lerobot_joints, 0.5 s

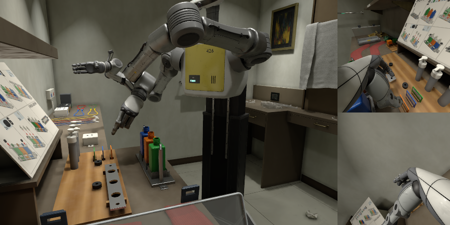R joints -28 45 55 114 -79 43 -122, 410 -561 375, 76 65 -4, 65 -76 -9, 104, tips 9 -10 133, 25 112 135, 7 113 135, -11 113 131. L joints 102 12 -97 99 -125 88 -8, 548 -123 135, 38 -36 -85, -68 -73 1, 40, tips 12 -12 134, 16 -90 135, 7 -47 80, -11 -44 71. Torso joints 723. Base. Camera 1033 572 361, -74 -65 -20, -66 75 -1
{"right_j1.pos": -27.9, "right_j2.pos": 45.1, "right_j3.pos": 55.1, "right_j4.pos": 113.6, "right_j5.pos": -79.5, "right_j6.pos": 43.2, "right_j7.pos": -122.4, "right_grip.pos": 100, "right_thumb_x.pos": 8.8, "right_thumb_y.pos": -10.0, "right_thumb_z.pos": 133.1, "right_index_x.pos": 24.9, "right_index_y.pos": 112.2, "right_index_z.pos": 134.9, "right_middle_x.pos": 6.5, "right_middle_y.pos": 112.7, "right_middle_z.pos": 135.3, "right_ring_x.pos": -11.4, "right_ring_y.pos": 113.1, "right_ring_z.pos": 131.4, "left_j1.pos": 101.5, "left_j2.pos": 12.4, "left_j3.pos": -97.3, "left_j4.pos": 98.7, "left_j5.pos": -125.1, "left_j6.pos": 88.5, "left_j7.pos": -7.9, "left_grip.pos": 39, "left_thumb_x.pos": 12.3, "left_thumb_y.pos": -12.0, "left_thumb_z.pos": 133.9, "left_index_x.pos": 16.5, "left_index_y.pos": -89.6, "left_index_z.pos": 135.2, "left_middle_x.pos": 6.7, "left_middle_y.pos": -46.9, "left_middle_z.pos": 80.1, "left_ring_x.pos": -10.7, "left_ring_y.pos": -43.5, "left_ring_z.pos": 71.3, "t1.pos": 722.6, "forward.pos": 0.0, "left.pos": 0.0, "turn_left.pos": 0.0}

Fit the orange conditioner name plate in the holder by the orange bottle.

{"right_j1.pos": -27.9, "right_j2.pos": 45.1, "right_j3.pos": 55.0, "right_j4.pos": 113.7, "right_j5.pos": -79.6, "right_j6.pos": 43.2, "right_j7.pos": -122.3, "right_grip.pos": 100, "right_thumb_x.pos": 8.8, "right_thumb_y.pos": -9.9, "right_thumb_z.pos": 133.1, "right_index_x.pos": 24.9, "right_index_y.pos": 112.2, "right_index_z.pos": 134.9, "right_middle_x.pos": 6.5, "right_middle_y.pos": 112.7, "right_middle_z.pos": 135.4, "right_ring_x.pos": -11.4, "right_ring_y.pos": 113.1, "right_ring_z.pos": 131.4, "left_j1.pos": 96.8, "left_j2.pos": 1.3, "left_j3.pos": -97.0, "left_j4.pos": 85.1, "left_j5.pos": -120.1, "left_j6.pos": 96.8, "left_j7.pos": -0.7, "left_grip.pos": 39, "left_thumb_x.pos": 12.4, "left_thumb_y.pos": -11.1, "left_thumb_z.pos": 134.0, "left_index_x.pos": 16.6, "left_index_y.pos": -89.6, "left_index_z.pos": 135.5, "left_middle_x.pos": 7.4, "left_middle_y.pos": -46.8, "left_middle_z.pos": 80.2, "left_ring_x.pos": -10.6, "left_ring_y.pos": -43.5, "left_ring_z.pos": 71.6, "t1.pos": 722.7, "forward.pos": -0.2, "left.pos": 0.0, "turn_left.pos": 0.0}
